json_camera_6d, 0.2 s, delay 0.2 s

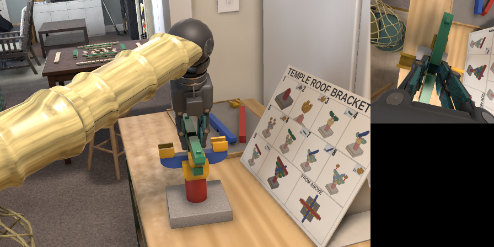R 16 27 912, 3 77 64, 99 -11 8, 28. Camera 560, -7 -92 -38
{"arm": {"position": [0.016, 0.027, 0.912], "rotation": [-0.132, -0.635, 0.761, 0.991, -0.109, 0.081], "gripper": 0.028}}

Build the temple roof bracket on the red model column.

{"arm": {"position": [0.015, -0.005, 0.902], "rotation": [-0.133, -0.635, 0.761, 0.991, -0.110, 0.081], "gripper": 0.028}}
